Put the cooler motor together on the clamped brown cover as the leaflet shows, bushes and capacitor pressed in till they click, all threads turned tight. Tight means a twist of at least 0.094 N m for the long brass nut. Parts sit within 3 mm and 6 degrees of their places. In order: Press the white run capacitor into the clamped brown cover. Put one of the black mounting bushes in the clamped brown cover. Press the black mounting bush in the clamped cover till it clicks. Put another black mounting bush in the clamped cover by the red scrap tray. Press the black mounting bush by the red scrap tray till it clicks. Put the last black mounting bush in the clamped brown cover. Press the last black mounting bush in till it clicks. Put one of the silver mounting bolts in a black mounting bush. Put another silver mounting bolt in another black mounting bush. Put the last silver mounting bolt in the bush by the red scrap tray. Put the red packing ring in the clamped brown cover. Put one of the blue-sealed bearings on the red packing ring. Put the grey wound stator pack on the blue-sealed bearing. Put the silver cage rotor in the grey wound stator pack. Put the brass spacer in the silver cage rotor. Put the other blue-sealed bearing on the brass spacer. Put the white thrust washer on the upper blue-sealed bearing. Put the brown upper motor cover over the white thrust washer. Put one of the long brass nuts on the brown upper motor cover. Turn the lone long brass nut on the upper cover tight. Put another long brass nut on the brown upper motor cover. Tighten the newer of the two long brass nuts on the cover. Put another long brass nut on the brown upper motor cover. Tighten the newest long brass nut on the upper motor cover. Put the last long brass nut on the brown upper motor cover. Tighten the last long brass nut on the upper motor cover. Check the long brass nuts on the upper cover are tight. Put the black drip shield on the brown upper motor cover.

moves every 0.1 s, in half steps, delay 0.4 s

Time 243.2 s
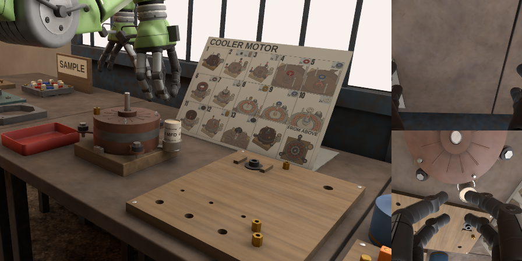C517 R490542444515599496532499595021t518481647i518519646m482519646r482482647e446503381 L448545529500600500421500562126t519586639i518414639m482414639r482587639e401498469

R620536483501476496500
R620536483501478496500
R620534483501478496500
R620534483501478496500
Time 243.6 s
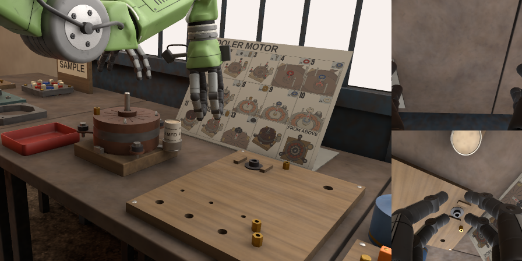C517 R513549441516599497518500598021t518481647i518519646m482519646r482481647e453506385 L448545529500600500421500562126t519586639i518414639m482414639r482587639e401498469

R613532485501478496500
R589526487501482496500
R563518490501488496500
R532508494
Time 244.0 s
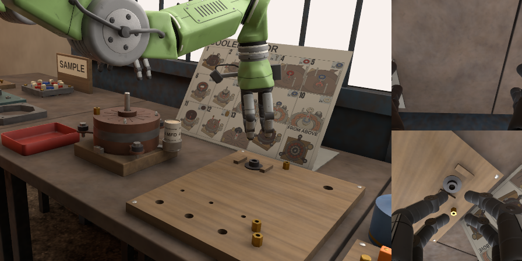C517 R542558437516599500499500600021t518481647i518519646m482519646r482481647e471506390 L448545529500600500421500562126t519586639i518414639m482414639r482587639e401498469

hold
R499500497501498498500
hold
R498500499
